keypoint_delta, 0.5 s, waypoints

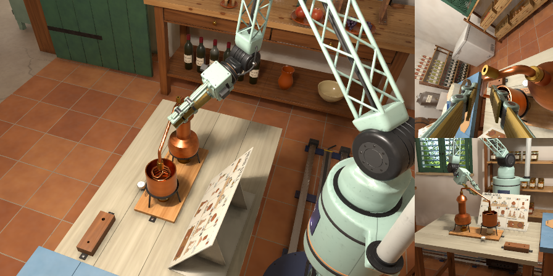R -85 855 968, -72 44 -54, 17 87 47, 32. Camera 1195, 2 70 72, 100 -3 0

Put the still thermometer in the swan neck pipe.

R519490494504505496506504497
